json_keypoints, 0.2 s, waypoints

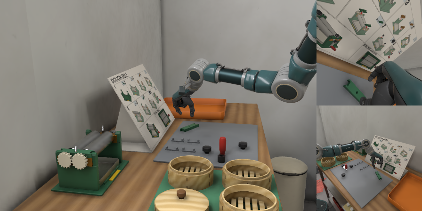R 222 -762 85, -31 -20 -93, 55 -84 -1, 26, tips 15 18 124, 15 75 125, 6 44 74, -10 40 66, -21 39 60. Base. Camera 682 420 429, -27 -93 -24, -96 29 -3
{"arm": {"points": [259.5, -738.5, 196.1, 209.6, -742.7, 84.6, 234.9, -781.5, 84.4], "thumb": [15.0, 18.1, 124.5], "index": [15.0, 75.3, 125.1], "middle": [6.4, 43.6, 74.0], "ring": [-9.7, 39.6, 65.6], "little": [-21.0, 38.8, 59.6]}, "base": [0.0, 0.0, 0.000]}

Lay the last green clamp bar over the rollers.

{"arm": {"points": [254.1, -745.0, 173.9, 203.9, -746.5, 62.5, 227.1, -786.5, 62.2], "thumb": [15.1, 17.5, 124.5], "index": [15.0, 75.9, 125.0], "middle": [6.5, 43.7, 74.1], "ring": [-9.7, 39.7, 65.7], "little": [-20.8, 39.6, 58.7]}, "base": [0.0, 0.1, 0.000]}
